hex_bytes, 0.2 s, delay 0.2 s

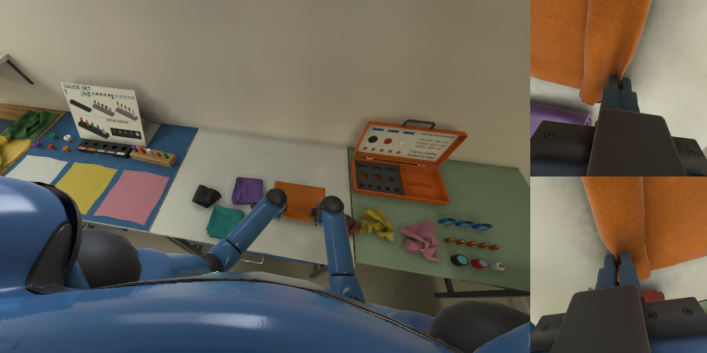R 236 858 311, 2 99 15, 18 -15 97, 8. L 47 861 340, 3 99 15, -17 15 -97, 4. Base. Head 10 58. Camera 1688, 0 85 53, 100 0 0

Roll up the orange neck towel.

8037977DC88D804801EFA8038687DD76D7F87FEFFF800800800800800
